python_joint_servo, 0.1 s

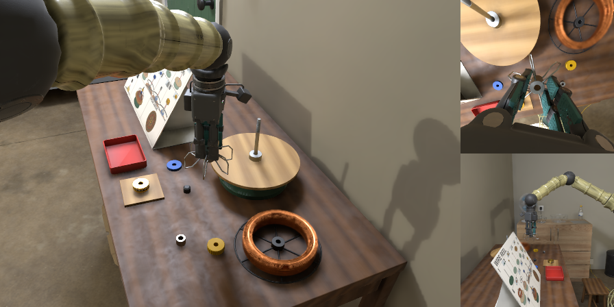R joints 130 35 35 86 -54 -67 -96, 842 -314 191, 1 0 -100, -82 -57 -1, 30. Torso joints 582. Camera 360 -819 697, 59 54 -60, 70 -72 4
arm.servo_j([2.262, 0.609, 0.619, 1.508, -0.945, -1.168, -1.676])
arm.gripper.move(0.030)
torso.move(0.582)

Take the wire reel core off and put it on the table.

arm.servo_j([2.245, 0.625, 0.582, 1.579, -0.970, -1.091, -1.598])
arm.gripper.move(0.018)
